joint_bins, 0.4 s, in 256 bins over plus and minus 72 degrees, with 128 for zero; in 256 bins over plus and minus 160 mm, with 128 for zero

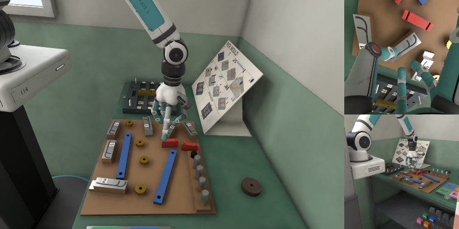R joints -9 35 107 0 38 -152, 568 80 72, -1 0 -100, -95 33 1, 34, tips 0 -25 146, 112 -36 129, 15 20 146, -15 20 147, -111 -36 131. Torso joints 707. Base. Camera 601 -517 502, -3 83 -56, 99 9 8

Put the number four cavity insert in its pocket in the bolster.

129 130 127 128 127 125 54 128 128 128 128 128 128 128 128 128 128 128 128 128 127 128 128 128 128 128
